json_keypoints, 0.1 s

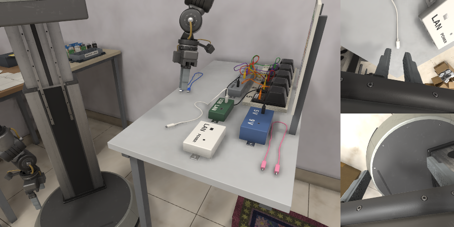R 55 -171 453, 0 0 -100, -99 11 -1, 110. L 314 420 939, 11 -22 -97, 94 -29 18, 25. Base. Camera 958 63 1239, -79 37 -48, 44 89 -4
{"right": {"points": [54.6, -170.2, 572.9, 119.7, -177.9, 453.3, -9.5, -163.6, 452.6]}, "left": {"points": [299.8, 446.4, 1055.1, 334.6, 413.5, 942.9, 292.6, 426.5, 934.9]}, "base": [0.0, 0.0, 0.000]}

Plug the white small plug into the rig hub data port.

{"right": {"points": [54.5, -170.4, 572.9, 119.7, -178.0, 453.2, -9.5, -163.7, 452.5]}, "left": {"points": [320.2, 438.6, 1025.0, 346.6, 384.8, 918.6, 302.8, 392.3, 913.4]}, "base": [-0.1, 0.0, 0.000]}
